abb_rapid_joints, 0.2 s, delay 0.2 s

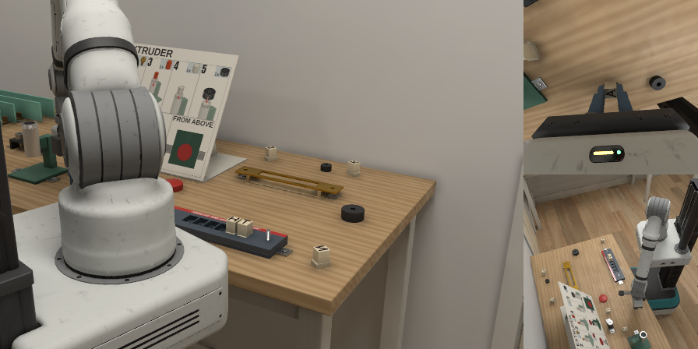R joints -67 41 110 0 29 67, 259 461 33, 0 0 -100, -1 -100 0, 21. Torso joints 515. Base. Camera -341 -649 513, 67 66 -35, 70 -71 2
MoveAbsJ [-66.7,40.9,110.3,0.1,28.8,66.9], vmax, fine, tool0;
g_MoveTo 20.8;
Set_torso [514.9];
Set_base [0.0,0.0,0.0];

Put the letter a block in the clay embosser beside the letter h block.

MoveAbsJ [-64.1,32.2,115.5,0.0,32.1,73.8], vmax, fine, tool0;
g_MoveTo 0.0;
